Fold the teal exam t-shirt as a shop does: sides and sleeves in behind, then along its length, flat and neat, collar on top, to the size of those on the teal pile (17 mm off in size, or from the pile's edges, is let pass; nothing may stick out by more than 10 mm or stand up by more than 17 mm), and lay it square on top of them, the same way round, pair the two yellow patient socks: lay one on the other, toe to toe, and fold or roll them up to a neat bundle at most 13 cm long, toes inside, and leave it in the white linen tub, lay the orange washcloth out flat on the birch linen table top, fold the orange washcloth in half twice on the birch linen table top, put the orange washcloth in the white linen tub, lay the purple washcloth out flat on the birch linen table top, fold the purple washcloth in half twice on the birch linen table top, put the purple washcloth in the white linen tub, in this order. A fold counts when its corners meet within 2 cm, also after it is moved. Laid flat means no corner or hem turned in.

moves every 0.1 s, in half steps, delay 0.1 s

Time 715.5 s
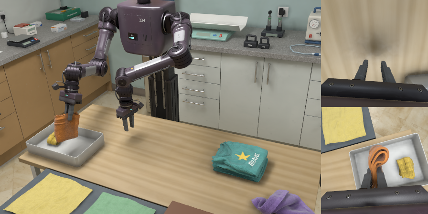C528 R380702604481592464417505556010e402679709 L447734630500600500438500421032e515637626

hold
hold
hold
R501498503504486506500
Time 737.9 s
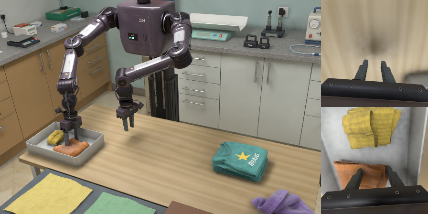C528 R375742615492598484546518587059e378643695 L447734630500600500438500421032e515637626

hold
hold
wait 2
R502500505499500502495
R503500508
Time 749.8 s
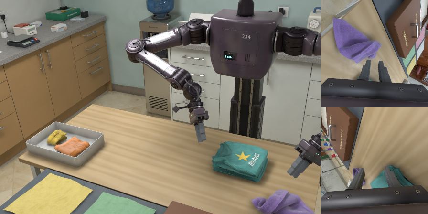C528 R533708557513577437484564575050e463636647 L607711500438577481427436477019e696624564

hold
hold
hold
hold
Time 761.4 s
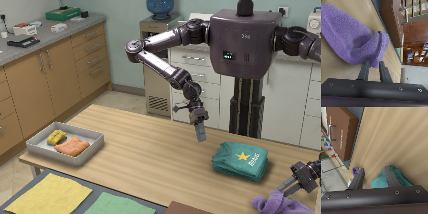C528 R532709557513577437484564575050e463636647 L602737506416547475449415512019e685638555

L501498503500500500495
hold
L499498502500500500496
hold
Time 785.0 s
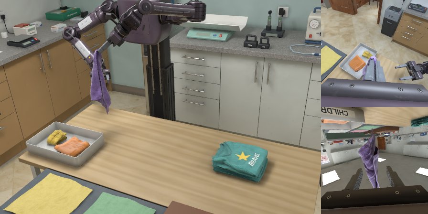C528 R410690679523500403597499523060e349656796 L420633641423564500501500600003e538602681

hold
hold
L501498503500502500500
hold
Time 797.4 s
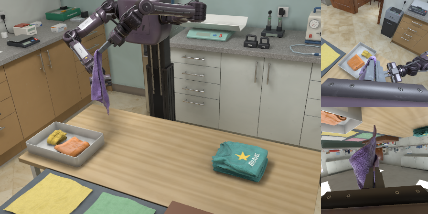C528 R417689648527517405596503528003e355655773 L421633641423564501497495600003e538602681

R481492514508498512500 L505502504516486503500
R481488514507498514500e483470504 L505500504519486502500
R479490513507498514500 L505502502521486503500
R478490515507498514500 L504504502521486503500
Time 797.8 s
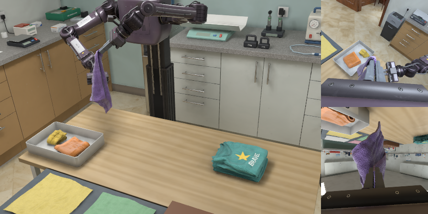C528 R412688651526524406595511529003e351650775 L422634641422563502487481597003e540604681

R476490516506498516500 L504502502521484503500
R476490516508498517500 L505502504523482501500
R475488517508498517500 L505504504523482501500
R475488517510498517500 L505502504523482501500
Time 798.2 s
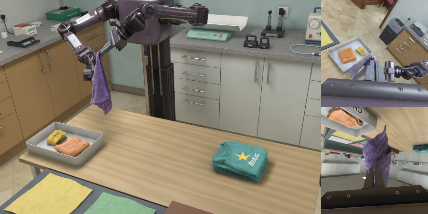C528 R407686653524533408593520531002e348644778 L423635641421561502475465590003e541607681

R475488517509498519500 L505504504525482502500
R473488517509498519500 L505506504525480502500
R473488517509498519500 L503506503525480502500
R473488517509500519500e493470501 L503506503527480503500
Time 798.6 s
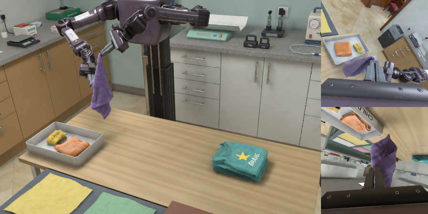C528 R401684657520542411589531534002e345638781 L424637641420560502463448577003e542609681

R475486517509498519500 L503508503527480503500
R473486517511498520500 L505510504527478503500
R473488517511498520500 L502510505527478503500
R475486517511498520500 L502514505527478503500
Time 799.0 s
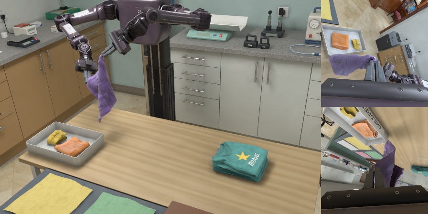C528 R395681660514551415583541538002e343632782 L424639641418558501454433558003e544613681

R473484517511498520500 L502514505529480504500
R473486517510498522500 L502516505529480504500
R476486516510498522500 L502518505527478503500e505508502
R476486516511498520500 L502518505527478503500e503510503
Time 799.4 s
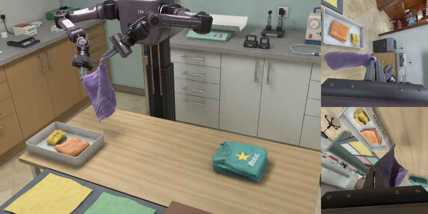C528 R389678664506559420575550543002e343627783 L424643641417556500448422534003e546617682

R476484516511498520500 L499518506527480503500
R478486515509498519500 L499518506527482503500
R488490508 L499510506517488501500
hold
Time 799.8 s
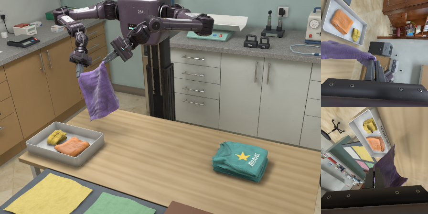C528 R384675666499565424567557548002e343623782 L424647642416554499446416510003e547619682

hold
hold
hold
R501500503
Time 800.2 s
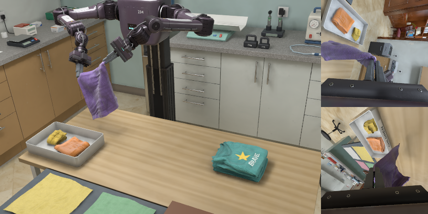C528 R384675666499565424567557548002e343622782 L424647642416554499446417509003e547620682

R503500503
hold
hold
hold
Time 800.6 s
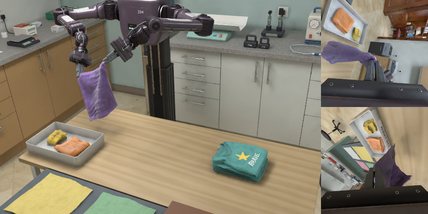C528 R384675666499565424567557548002e343623782 L424647642416554499446417509003e547620682

R491492507504500511500 L500508504513490501500
R482488512509498519500e504476482 L498518505523482503500
R481486514509498519500 L498522505525480502500
R482486512510498517500 L499522508525480502500
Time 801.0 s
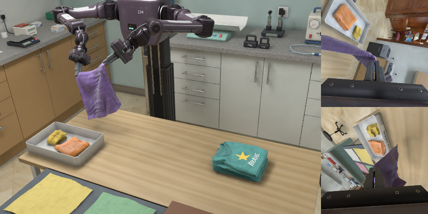C528 R382674668493568427561560551002e343620781 L424650643416554497446416495003e548621683

R482486512510498517500 L496522509525480502500
R482484512509498519500 L496524509525482502500
R484486511509500519500 L496522509524482504500
R484488511508500517500 L496522509523482503500
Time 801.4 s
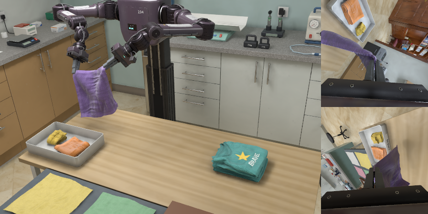C528 R378671670485572432552564556002e344616778 L423655644415553496450418472003e549625683

R487488510508498517500 L495522507521484503500
R487488510509498515500 L494520508521484503500
R488488508507500514500 L494520508519486502500
R490488509505498513500 L494518508519486502500
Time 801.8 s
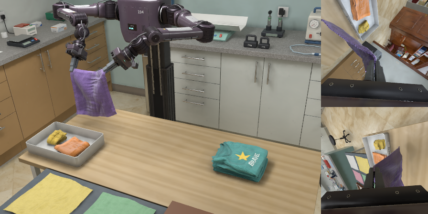C528 R375669671477574437544566561002e345613775 L422660645415552493456424452003e549628683

R492488508505498513500 L494516508517486501500
R492490508506500511500 L496516509517488501500
R492490508506500511500 L494516508514490502500
R493492506505498509500 L495514507513490501500
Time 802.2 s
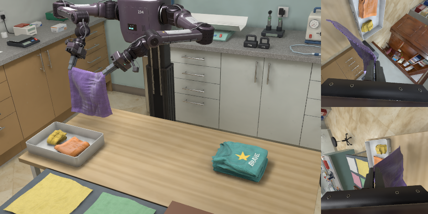C528 R373667672470574440538567564002e347610772 L420664646415553492462430439003e548631683

R497496503502500505500
R500498504501500503500 L501500503502498501500
hold
hold
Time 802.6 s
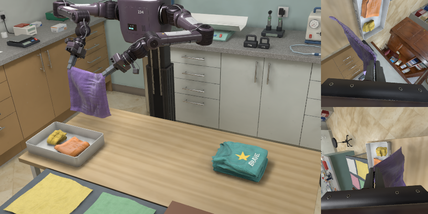C528 R372666673468574441535567565002e348609771 L420666647415552492465433434003e548632683

hold
hold
hold
hold
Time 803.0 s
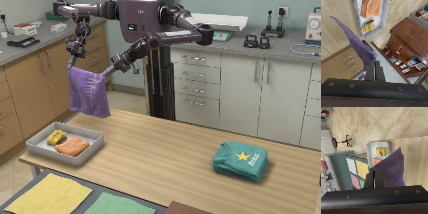C528 R372666673468574441535567565002e348609771 L420666647415552492465433435003e548632684

hold
hold
hold
hold
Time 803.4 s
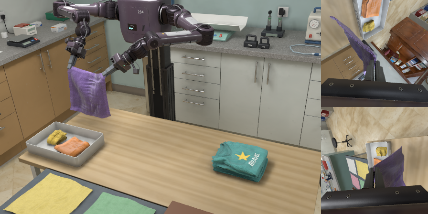C528 R372666673468574441535567565002e348609771 L420666647415552492465433435003e548632684

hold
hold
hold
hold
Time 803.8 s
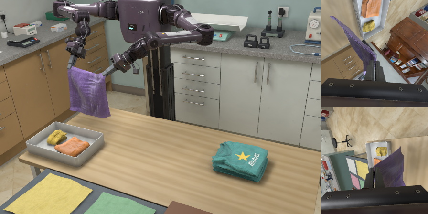C528 R372666673468574441535567565002e348609771 L420666647415552492465433435003e548632684

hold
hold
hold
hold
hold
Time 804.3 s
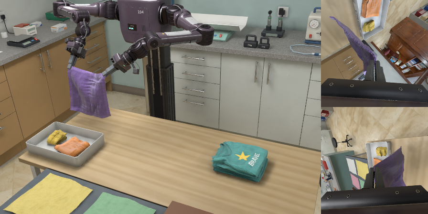C528 R372666673468574441535567565002e348609771 L420666647415552492465433435003e548632684

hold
R497502492501500498500 L494502493
R492506483503500499500 L491506481
R490510478505500498500 L489508476497500501500
R488512477505500498500e509500480 L488510473
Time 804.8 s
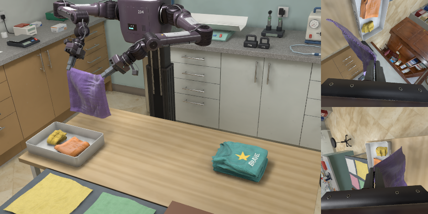C528 R371667670469575442536566566002e348609770 L419667644415552491465433435003e546632683

R490512478503498497500e508500482 L488512473
R490514478503500497500 L490514474
R489516480505500498500 L490518474497500501500
R490518478505500498500 L490518474
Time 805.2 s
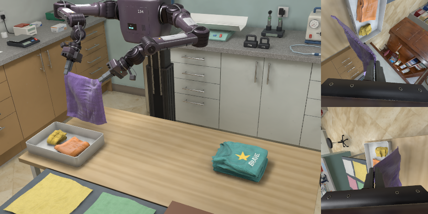C528 R368671664470578445537562569002e350610766 L416670637415552491465432436003e542633681

R491522481506500496500 L490522474497498501500
R490526483506500496500 L490524474497498501500
R490530483 L489530476497500501500
R490534483503500499500 L492532474497500503500
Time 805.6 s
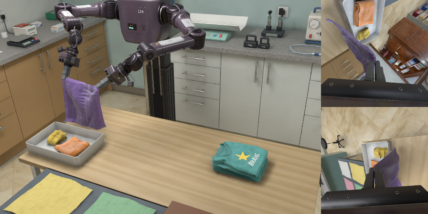C528 R366676659472581449539558571002e352612762 L413676631415551490466430437003e537635680

R490536487503500499500 L493536477
R495538491503498499500 L494540484497500501500
R500538500 L499538497
R503536512 L507534509497498501500
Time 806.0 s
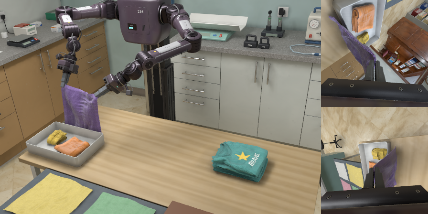C528 R364685656473583450539556573002e354615759 L412685626414550489466429439003e532638679

R511532524497500501500 L513532525
R518532534495500502500e490512513 L519532537e518512508
R519532537495500502500 L522532540e520510509
R517536536494500504500 L520534539499500502500e519514511
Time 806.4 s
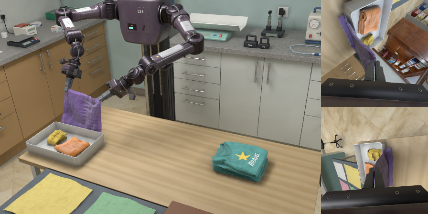C528 R367693661472581448538559571002e352619761 L415693631414549488467428439003e536641681

R519538537492500503500 L519538541
R520538539492500503500 L521540542497500501500
R521538542492500503500 L524538545
R521538542491500505500 L525538548499500502500
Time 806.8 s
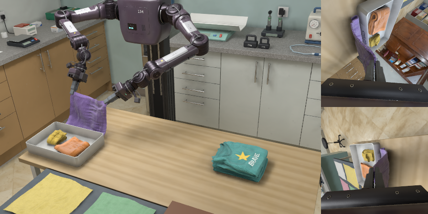C528 R371701669470577444537564568002e349623766 L419701640414549488467427440003e542644684

R523538543491500505500 L525538548498500504500
R523538543491500505500 L524538545497502501500
R521540542491500505500e498516510 L522540545493502497500
R520542539491500505500e498514505 L520540544487502494500
